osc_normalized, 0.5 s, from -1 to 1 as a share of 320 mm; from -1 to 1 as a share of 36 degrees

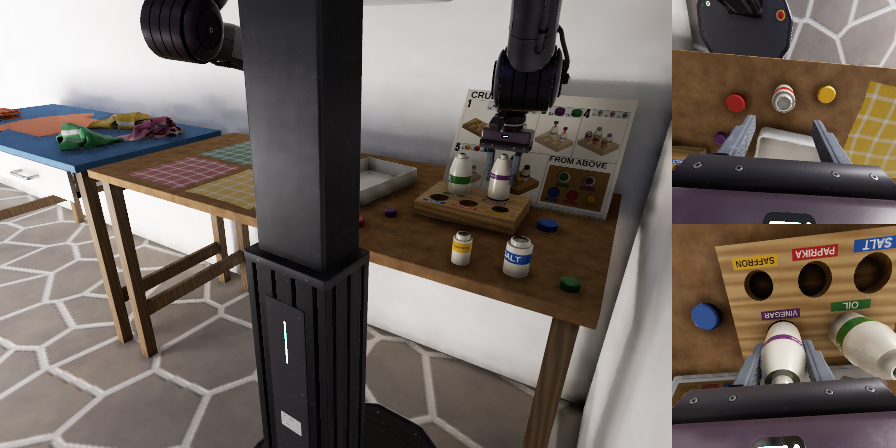R 501 -103 893, 0 1 -100, -5 100 1, 46. L 201 243 947, 0 0 -100, -5 100 0, 70. Base. Camera -566 -395 1232, 73 55 -41, 60 -80 -1

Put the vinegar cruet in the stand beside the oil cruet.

[0.000, -0.003, -0.029, 0.000, 0.000, 0.000, 0.34, 0.000, 0.000, 0.000, 0.000, 0.000, 0.000, -0.27, 0.000, 0.000, 0.000]
